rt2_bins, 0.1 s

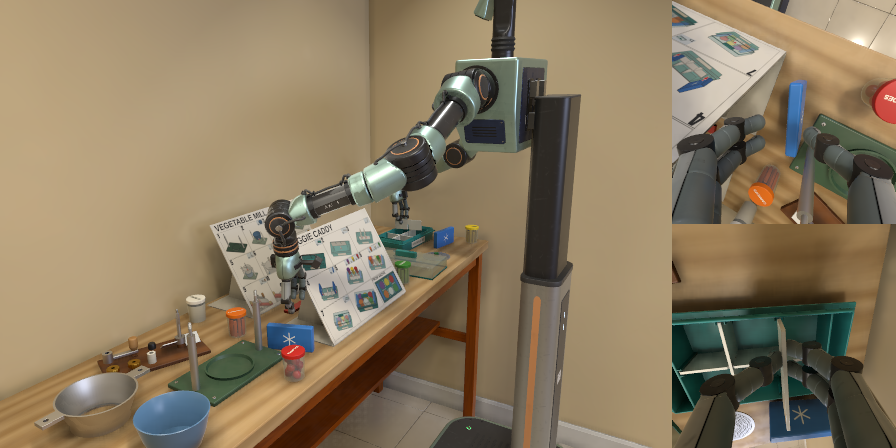R 564 -375 950, -11 -13 -99, -5 -99 13, 0, tips 0 -8 144, 12 7 146, -12 7 146. L 350 624 998, 9 -24 -97, -34 90 -26, 37, tips 0 28 146, 12 -26 146, -12 -26 146. Base. Camera -433 1575 1520, 55 -80 -26, -83 -56 -3

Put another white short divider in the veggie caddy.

0 129 128 127 128 128 128 255 128 128 128 128 128 128 128 128 128 128 128 128 128 128 128 180 128 128 128 128 128 128 128 128 128 128 128 128
